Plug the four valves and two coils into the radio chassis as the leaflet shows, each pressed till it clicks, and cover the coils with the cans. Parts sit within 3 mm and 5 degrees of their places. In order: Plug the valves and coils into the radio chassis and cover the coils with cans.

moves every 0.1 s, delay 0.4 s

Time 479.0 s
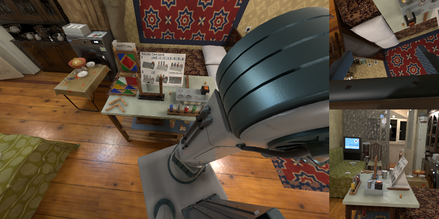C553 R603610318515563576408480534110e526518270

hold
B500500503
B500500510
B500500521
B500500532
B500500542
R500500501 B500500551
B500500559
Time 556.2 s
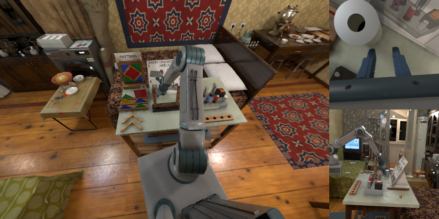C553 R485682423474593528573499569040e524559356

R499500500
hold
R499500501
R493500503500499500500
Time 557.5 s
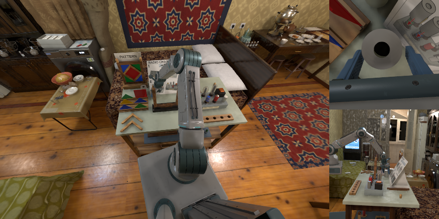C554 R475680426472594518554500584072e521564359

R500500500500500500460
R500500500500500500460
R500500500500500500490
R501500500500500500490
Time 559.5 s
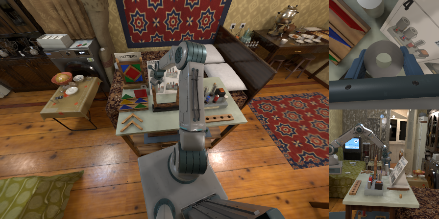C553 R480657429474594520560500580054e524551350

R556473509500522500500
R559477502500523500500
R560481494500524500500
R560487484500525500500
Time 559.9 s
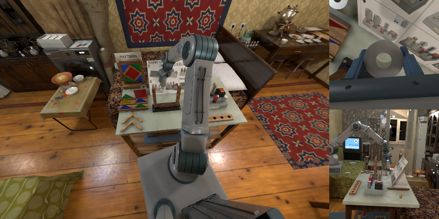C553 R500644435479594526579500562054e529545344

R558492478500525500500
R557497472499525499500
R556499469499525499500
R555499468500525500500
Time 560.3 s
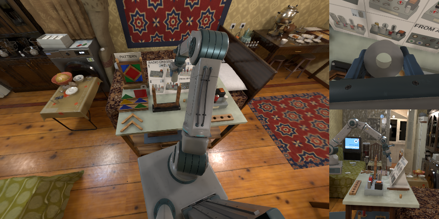C554 R521636435488594531593500536054e532541338

R555500468500525500500
R556500468500525500500
R555500468499525500500
R552500469499524500500
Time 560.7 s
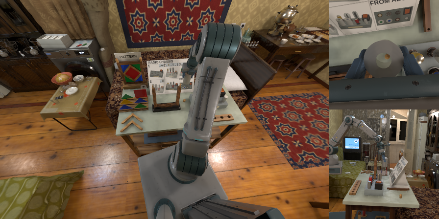C554 R545634425500594533600500501054e534534330

R548503471500522500500
R539512476500518499500
R530522482500513499500
R517533490499508500500
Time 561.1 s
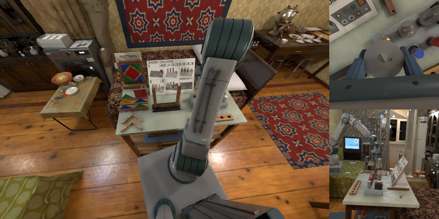C553 R568633412511594531594500465054e536531323

R509538496
R503541499500501500500
R500540499
R499533499
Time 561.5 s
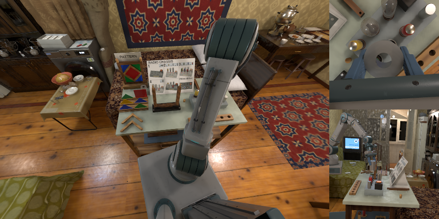C553 R584638402519594527582500442054e538531324

R500524500
R500513500
hold
hold
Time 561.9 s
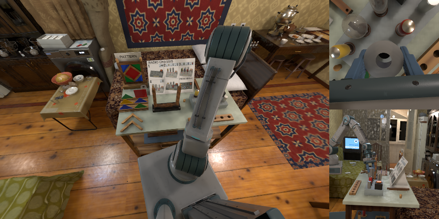C553 R586654400520595526580500439054e542537332

hold
hold
R500503501
R500506501
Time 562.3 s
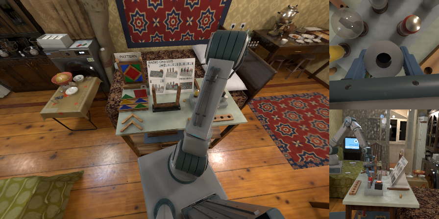C554 R586661400520595526580500439054e543540335

R501507501
R501507501
R500508500
R500508500
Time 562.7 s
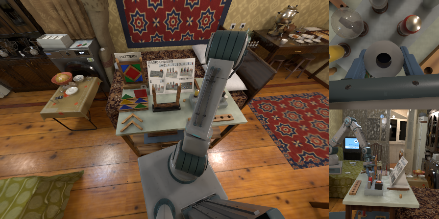C553 R586662400520595526580500440054e544541336

R500508500
R500506500
R500504500
hold
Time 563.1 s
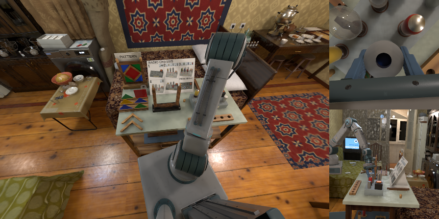C554 R586665401520595526580500440054e545542337

hold
R500500500
hold
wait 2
R500500500500500500510
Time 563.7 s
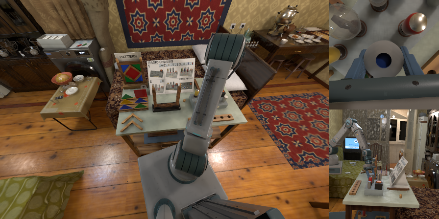C553 R587666401520594526580500440054e545543338

hold
hold
hold
R500497500
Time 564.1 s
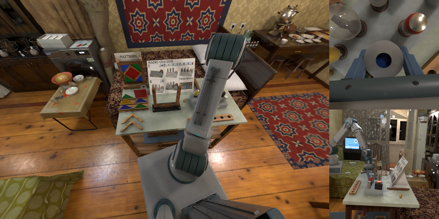C553 R587666401520594526580500440054e545543338

R499489499
R498477497
R497461496
R496448495
R493439495
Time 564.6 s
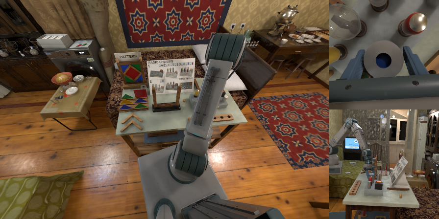C554 R586666401520595526580500440064e545543338

R487439496500499500500
R473446501500496500500
R459459507500494500500
R446478513500492499500
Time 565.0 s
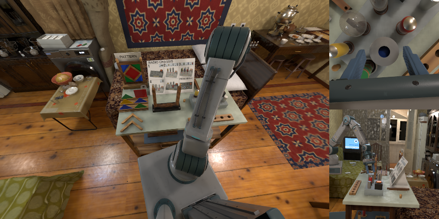C554 R585652399520594526580500440064e540535330

R439494517500490499500
R436503519500489500500
R436504519501490500504
R436504518501490500500
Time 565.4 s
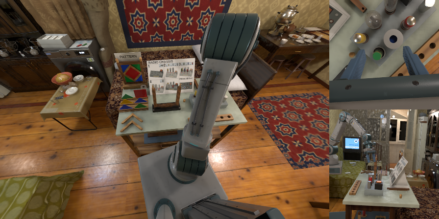C553 R575630400519594528582500443064e532527317

R436505518501489500500
R437505518500489500500
R436504518501490500500
R436504518501490500500
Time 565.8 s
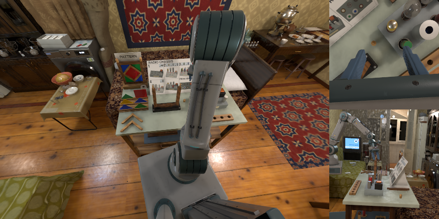C553 R547629408515594531590500457068e522526317

R436504518501490500500
R437505518500489500500
R436504518501489501500
R436504518501490501500
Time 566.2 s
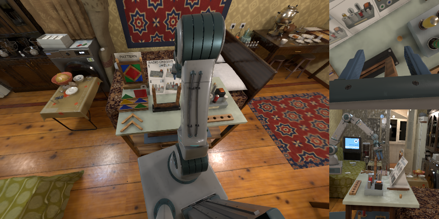C553 R520631415511594534596500471068e514529321

R436504518501490500500
R436505518501490500500
R437506517501489500500
R439510518501490500500
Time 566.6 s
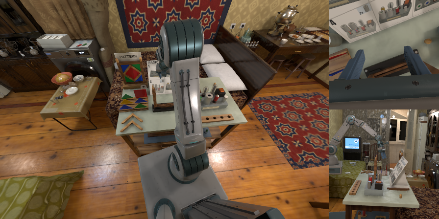C553 R494633422505593536599500486068e505534328

R444520517501491500500
R454536516501493501500
R469549513501495501500
R485555510
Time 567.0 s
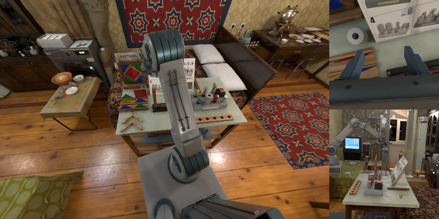C553 R471634429501593537600500498068e497540333

R495552507500499500500
R500539505
R502525503
R502511501
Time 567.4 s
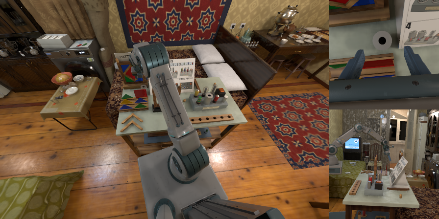C554 R451650436497593537600500509068e486557344

hold
hold
R500500500
hold
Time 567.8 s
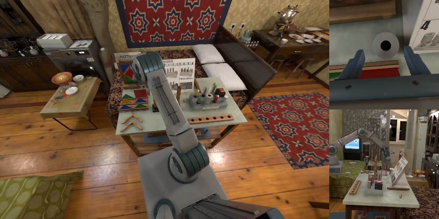C554 R450664437496593537600500510068e484563348

R500506501
R501513504501499500500
R501524506
R501530508500500500500
R500529507
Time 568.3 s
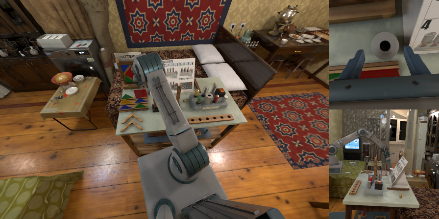C553 R450665437496593537600500510068e484563348

R500522506
R500512503
R500505501
hold
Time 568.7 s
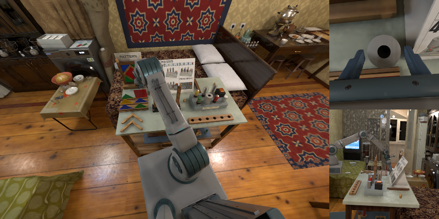C553 R451675440496593537599500510068e483569352

R500500500500500500460
R500500500500500500460
R500500500500500500460
R500500500500500500490
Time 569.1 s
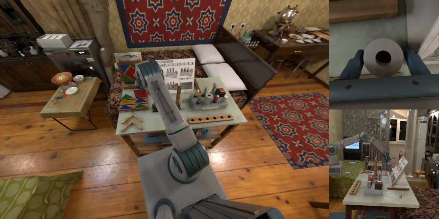C553 R451680441496593537599500510068e482574354

R500500500500500500490
R500500500500500500490
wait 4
R500490500
R500479500
R500464500
R501454500
R502448499
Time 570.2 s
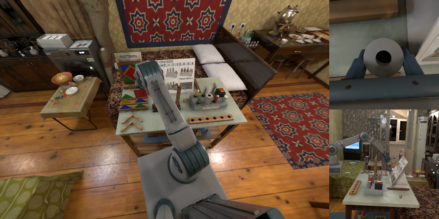C553 R451680441496593537599500510054e482574354

R504448498500501500500
R511450497500503500500
R521454495500505500500
R537464492500509500500
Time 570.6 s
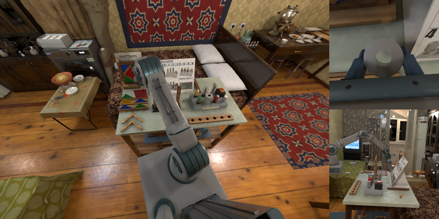C554 R451665441496593538599500510054e485564349

R550474489500512500500e522471484
R559484487499515500500
R563488485499516500500
R564491484500516500500
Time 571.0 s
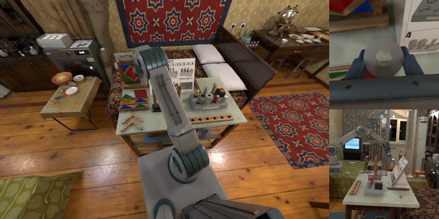C553 R455647440498592538600500506054e489555345

R564491484500516500500
R564493484500516500500
R564494482499515500500
R563495480499515499500
